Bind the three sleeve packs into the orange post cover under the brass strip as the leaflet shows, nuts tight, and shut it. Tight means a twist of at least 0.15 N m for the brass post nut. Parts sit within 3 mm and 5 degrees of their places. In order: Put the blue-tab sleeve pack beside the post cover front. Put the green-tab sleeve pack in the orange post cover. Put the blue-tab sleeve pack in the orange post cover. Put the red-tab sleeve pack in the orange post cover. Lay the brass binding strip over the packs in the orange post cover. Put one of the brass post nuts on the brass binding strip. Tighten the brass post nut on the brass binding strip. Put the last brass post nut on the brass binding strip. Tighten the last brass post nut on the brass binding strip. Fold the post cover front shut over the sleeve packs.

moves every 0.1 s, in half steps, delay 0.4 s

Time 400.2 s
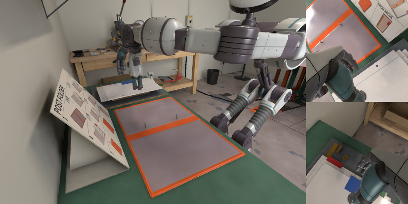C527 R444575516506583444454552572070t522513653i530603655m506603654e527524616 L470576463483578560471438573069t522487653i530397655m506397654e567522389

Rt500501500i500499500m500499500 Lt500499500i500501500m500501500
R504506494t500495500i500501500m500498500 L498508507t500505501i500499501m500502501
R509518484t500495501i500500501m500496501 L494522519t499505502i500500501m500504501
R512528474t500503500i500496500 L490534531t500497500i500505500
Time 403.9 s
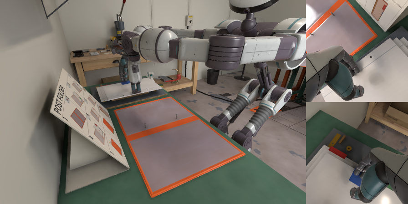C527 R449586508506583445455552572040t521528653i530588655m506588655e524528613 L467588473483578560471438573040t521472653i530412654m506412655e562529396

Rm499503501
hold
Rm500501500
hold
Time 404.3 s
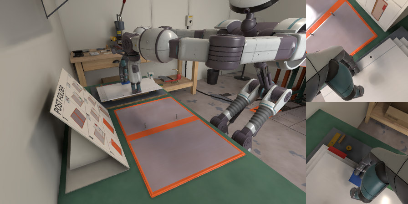C527 R449587508506583445454551573039t521528653i530588655m506586654e524528613 L467587473483578560471438573040t521472653i530412654m505411655e562529396

Lm501499500
R498500505 L502502493
R492498520 L508500480
R487496533 L515500467
R484494538 L518498461m500501500
R487498535 L515502465
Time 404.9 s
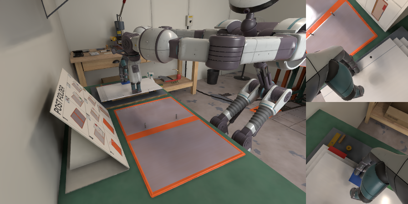C527 R449587508506583445454552572040t521528653i530588655m506588654e524528613 L467587473483578560471438573040t521472653i530412654m506411654e562529396

R492510524 L511510479
R495518510 L505518492
R499516498497500499500 L497516503503500501500
R504510488495498498500 L493510511505500502500
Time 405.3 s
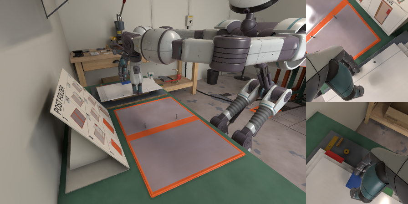C527 R446586515506583444454552572040t521528653i530588655m506589655e526529617 L470587466483578560471438573040t521472653i530412654m506411654e566529389

R509504484494498496500 L492504518507500502500
R510498481492498496500 L492500518507500502500e498502505
R507494485m500498500 L493494515507500502500
R507490485495498498500 L495488515505500502500
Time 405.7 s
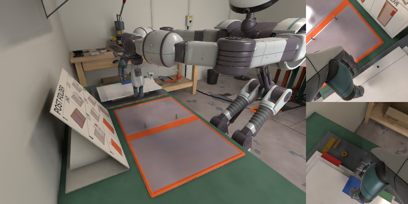C527 R445589516507582443455553572040t521528653i530588655m506589655e527530617 L471590465482577561471436572040t521472653i530412654m506412654e567532388

R505482485i500496499m500492499 L496482512i501506500m499504499
R503472490i500494499m500490498 L497474510i501508500
R504462492i500493498m500487497 L499464509i500510500m500507499
R504458494i500492499m500486497e499484498 L501458508i500511499m500508498
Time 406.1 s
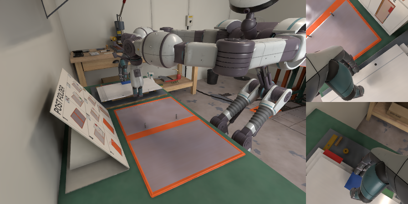C527 R447588514508580441455556570045t521528653i530592655m506595656e527530617 L470589467481575564471434569045t521472653i529406655m506408655e566532388

R504458492i500492499m500485497e499480496 L501456508i500512499m500509498
R503464490i500492499m500485497 L498464507i500512498m500509498
R505480490i500493499m501486497 L497478510i500512498
R505494490m501486496 Li500512498m501508498
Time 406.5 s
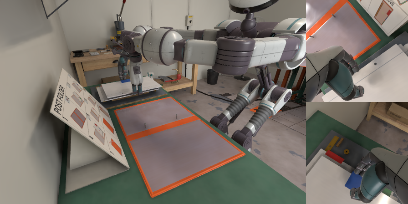C527 R446582514509580441455556569045t521528653i530592655m506595655e527528617 L469584467481575564471434569045t521472653i530406656m505407655e567529388

Ri500494499m501486496 L498500511i500512498
Rm501485496
hold
Rm500485496 Li500511498
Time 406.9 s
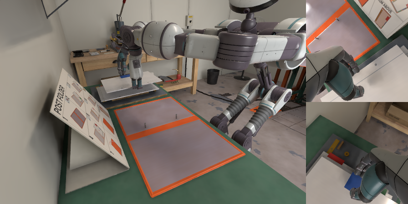C527 R446577515509580441455556569042t521528653i530589655m506591655e527526617 L470578466481575564471434569042t521473653i530409655m505411655e567526388

hold
Rm500485495 Li500512498
R515498488 L506500515m500505499
R538498494496500500500m501485495 L528500519503502503500
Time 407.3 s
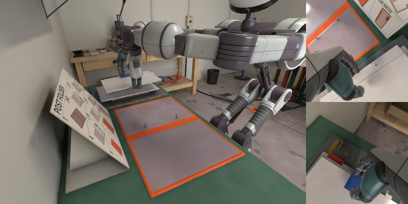C527 R446577515509580441455556569041t521528653i530588654m506590655e527526617 L470578466481575564471434569041t521472653i530411655m506412654e567526388

R562498490 L550500515e522496466
R576498468496500501500m501485496 L564498493
R575498438 L564498466503504503500
R563502411 L554502437i500512497m500504499
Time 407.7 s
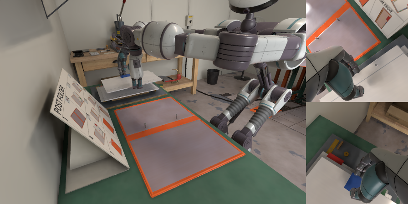C527 R448577515508580441455556569040t521528653i530588654m505589654e528527619 L472578466481575564471434569040t521472653i530411655m506412654e568526387

R550504394i500496500e462492450 L541504421504502500500
R546506389e459486441 L537506416i500513497e557508436
R550504392e459488436 L538504418e559506440
R550500394495500498500m501484495e459490434 L541502421i500512498e560504444
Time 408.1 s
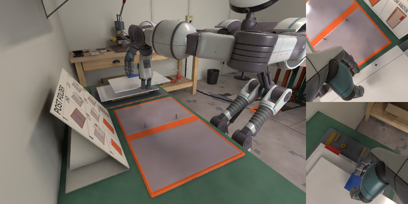C527 R462576507506580441455555570040t521528653i530588654m506589654e529527619 L485578458480575563473434570040t521472653i530411655m506412654e577526373

R550502392e459494430 L540502419
R549502390e460492427 L538504418m500503500
R549504390e462490420 L538504418
R547502391i499497499m501483495e464492420 L538502418i500513498
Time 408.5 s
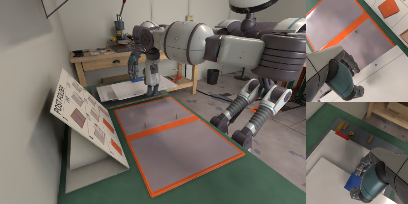C527 R470577488506580441455555570041t521528653i530588655m506589655e521524607 L493579438481575564473434570040t521472653i530411654m506413654e591527360

R549500390e465492413 L538500418m500503499
R550504392e468496414 L540508419
R547500391495498498500e472490408 L538502418i500514498
R550506392m500483495 L538506420
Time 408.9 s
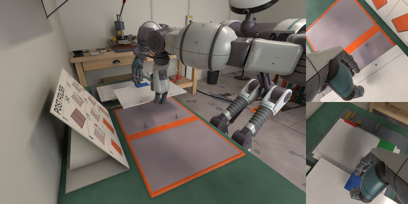C527 R478578468506580441455555570040t521528653i530587655m506589655e513522592 L502579418481574564473433569041t521472653i530411655m506412655e605528349

R549500390 L538500418
R550502392i500498499 L538504420i500515497
R550502392e487496400 L538502418e564500476
R550504392e490496399 L538504418i500515497
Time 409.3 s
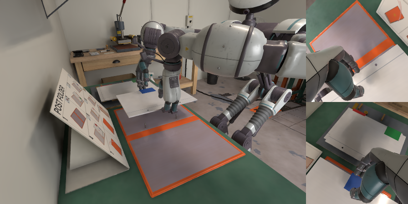C527 R487579448507580441455555570040t521528653i529587654m506589654e507520574 L510580399481574564473433569041t521472653i530410655m506411655e619530341

R548504393i501498500e494500398 L537504420i500515497m500504499
R547506395495500498500e498500403 L535508423
R542508401m501483495 L531510429i500515497
R539512411i500498500 L526514439m500504499
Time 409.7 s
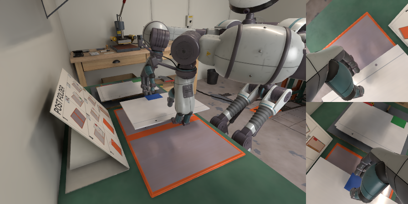C527 R495580428507580441455555570040t521528653i529587654m506589654e504519554 L519581379481574564473433569041t521472653i530411655m506411655e633530336

R534516419i500499500 L523516447
R532518424m500482495 L521520452i500516497m500504499
R532520424 L519522453
R532522424 L518524451
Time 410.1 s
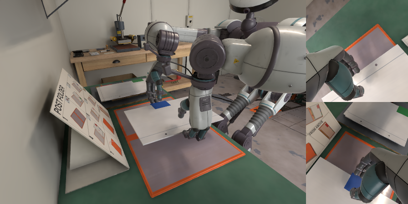C527 R502582410507580441455555570040t521528653i530588654m506589654e504519535 L526583361481574564472433569041t521472653i530411655m506412655e644532333

R532524424 L516524451e522506496
R530524425i500499500e514512433 L517526453503502501500i499515496e518504498
R529522429 L516524458e518506498
R526516437 L513520465
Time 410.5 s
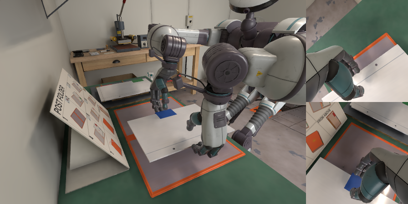C527 R507586397507580441455555570040t521528653i530588654m505589654e506522522 L531587348481574564473433569040t521472653i530412655m506412654e650534332

R524514450 L508514476
R516506468m501481494 L502508493i500514497
R510502481i500500501 Li500514498m500502499
hold
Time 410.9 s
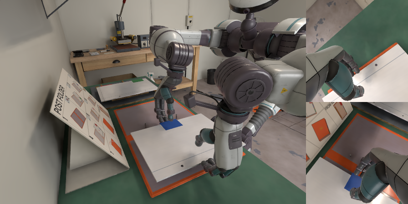C527 R511591385507580441455555570040t521528653i530588654m505589655e509524510 L536592336481575564472433569039t521472653i529413654m506413654e654535331

Li500514498
hold
Ri499501499 Lm500502500
R506504487497500497500 L490506512
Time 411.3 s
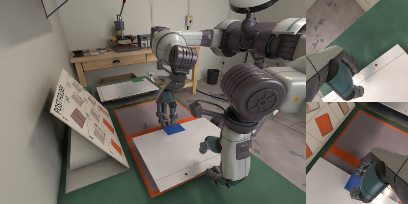C527 R512592383507580441455555570040t521528653i530588655m505589655e509525507 L537593334481575564472434569040t521472653i529412655m506412654e655536331

R505508485497502497500 L487510511504504500500
R505510485499502496500i500501500 L487512511506504498500i501515497
R505510485499502496500 L489512510506504498500
R505512485497502497500 L489514510504504500500
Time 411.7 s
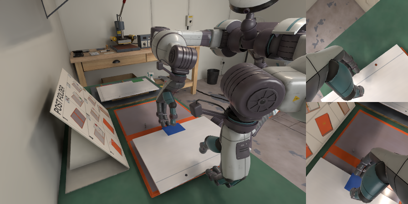C527 R512592382507580441455555570040t521528653i529588654m505589654e509525507 L536593333481575564472434569040t521472653i529411655m506412655e654536331

R508514486i501500500m502481494 L490514512
R508514488 L492516514
R508514488 L495516515i499515497
Rm500481494
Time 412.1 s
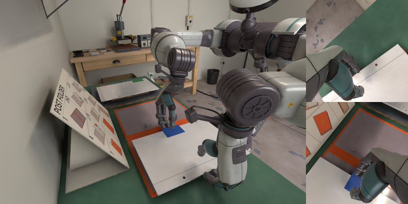C527 R512595382508581442457555571040t521528653i529588654m505589654e510526505 L535596332483574565472433569040t521472653i531412655m506412655e652537331

Lm500502499
L493500515
Ri500501501
Rm500481494
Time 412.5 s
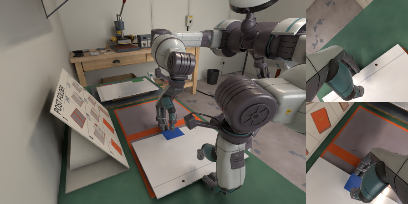C527 R512598382508581442457555571040t521528653i530588654m507589654e510528505 L535599332483574565472433569040t521472653i530412655m506412655e652538331

R507498489t500497500i500504500m500484494 L494498513t500502500i500513497m500500499
R504498494t500493500i500508500m500488495 L496498508t500506500i500509497m500496499
R503498501t500490500i499513499m500494496 L501498502t500509500i499504498m501491499
R500500506i499509500m500497498 L504500499t500508500i499500499m500491500
R496500508i500503500m500501500 L504500494i499498500m500494501
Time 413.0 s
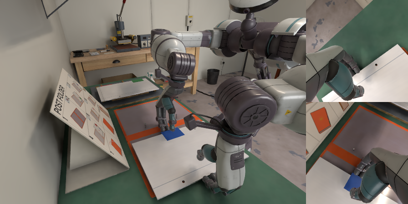C527 R512598382507581442457555571041t521527653i530589655m506588654e510528505 L535599332483574565472433569041t521473653i530412655m506412654e652538331

R495498508i500498500m499504501 L505500490i500496500
R495498508m499509502 L505502490i501491501m500497501
R498500505i500499500m500511502 Li501492501m500497501
R499492503m500509502 L501492497i500494501m500496501
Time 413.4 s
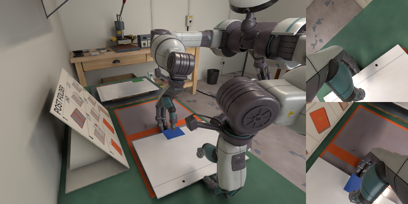C527 R511598383508580441457557570055t521518653i529600655m506585651e509528507 L535599332483573566473432569053t521482653i529412653m506404654e652538331

R500464500 L501464497e502482499
R496438506 L498438505i500499500e496472500
R488426526 L488424526m500501500
R476436550 L474434550
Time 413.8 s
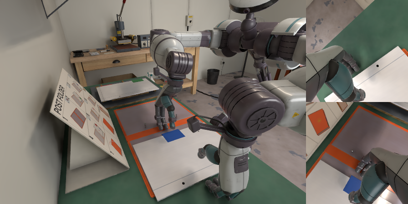C527 R511597384508580440457557570060t521517653i530598655m506596654e509528509 L536598331483573566473432568059t521482653i530403654m506402655e653538331

R459462575e484478572 L458462577
R450488589502500499500e482490590 L447486594499500498500
R446498597e484494600 L446498601
R447498599 L446496601497500499500
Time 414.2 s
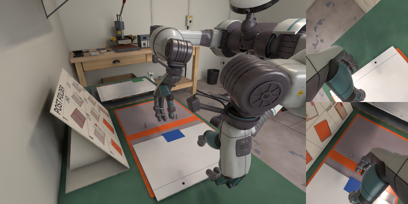C527 R508583389508580440457557570061t521517653i530598655m506598654e508522514 L534585335483573566474432568061t521482653i530402654m506401655e651533332

R449494598 L448496600
R448494596503500501500 L447494599e440492518
R446496597 L447496599500500500500
R446496597 L447494599
